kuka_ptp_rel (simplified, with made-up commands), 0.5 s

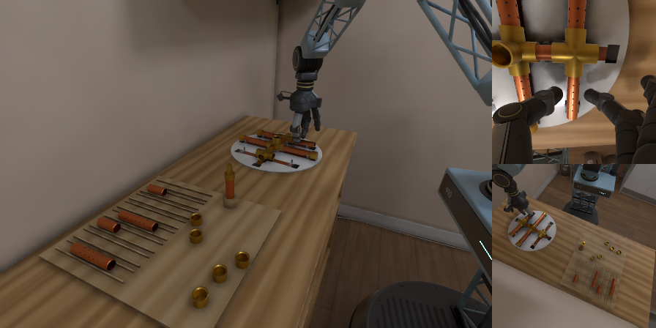R joints -2 38 -49 107 34 51 42, 575 -361 47, -2 -2 -100, -27 -96 2, 32, tips 0 -30 175, 30 105 170, 0 26 178, -30 107 170. Torso joints 327. Base. Camera 498 631 437, 25 -85 -47, -96 -29 1

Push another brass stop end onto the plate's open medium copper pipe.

PTP_REL {A1 -6.50, A2 -7.93, A3 -3.92, A4 0.50, A5 -5.06, A6 2.99, A7 -1.48}
GRIP(37.8)
SET_thumb({thumb_x 0.0, thumb_y 1.2, thumb_z 0.1})
SET_index({index_x 0.0, index_y 10.2, index_z -7.5})
SET_ring({ring_x 0.0, ring_y 9.2, ring_z -7.3})
